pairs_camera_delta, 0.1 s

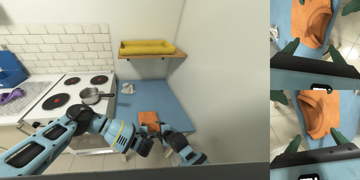R 164 280 632, -19 15 97, -8 -99 14, 94. L 61 284 623, 8 14 99, 6 99 -14, 94. Base. Head -3 40. Camera 1449, 0 -76 -64

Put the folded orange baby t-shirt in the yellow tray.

R: position x=+0 y=+11 z=+9 | L: position x=+0 y=+11 z=+9 rotation rx=-0.1 ry=+0.0 rz=+0.0 | base forward=+0 left=+0 turn_left=+0.0
